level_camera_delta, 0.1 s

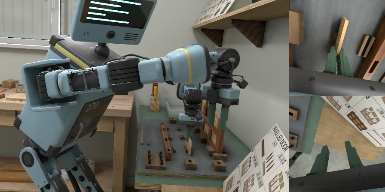R 248 233 827, 0 100 0, 57 0 -82, 35. L 240 424 1218, -1 100 0, -100 -1 0, 5. Base. Camera 504, 1 18 98, 100 -6 0

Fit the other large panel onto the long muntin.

R500500500500500500500 L500492500500500500495 B500500500
